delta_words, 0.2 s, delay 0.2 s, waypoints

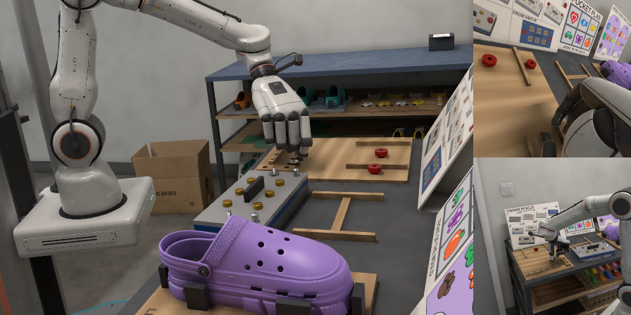R 90 392 1148, 0 100 1, 34 0 -94, 14, tips 24 41 154, 25 92 157, 8 61 105, -14 57 94, -30 55 84. Base. Camera 1224, -4 31 95, 99 11 0

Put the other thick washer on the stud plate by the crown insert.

R near 2 tipaway 0 close 1t500500500i500500500m500501500r500500499l500500500 B500500500
